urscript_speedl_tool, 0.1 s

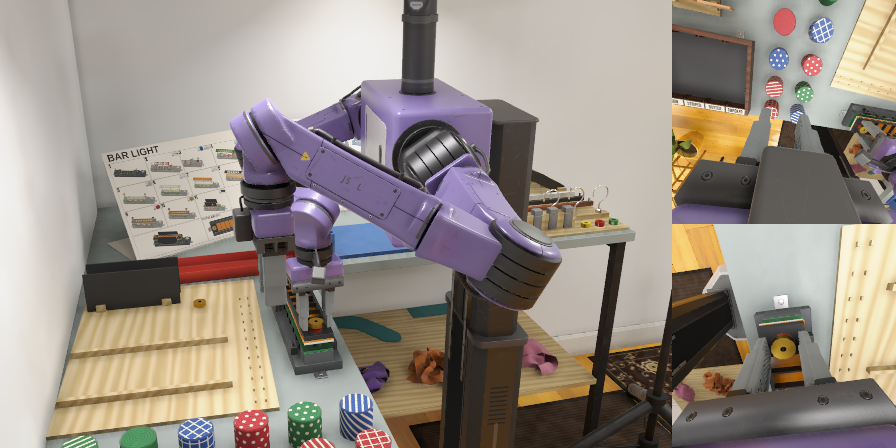R -43 619 1125, 0 100 0, -95 0 -30, 35. L -88 407 826, 0 100 0, -24 0 97, 32. Base. Camera 1540, 0 36 93, 100 1 0

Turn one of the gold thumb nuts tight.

speedl(in_tool([0.000, 0.000, 0.000, 0.00, 0.00, 0.00]), a=5) # right
rq_move(159) # right
speedl(in_tool([0.000, 0.000, 0.000, 0.00, 0.00, 0.00]), a=5) # left
rq_move(168) # left
set_base([0.000, 0.000, 0.00])
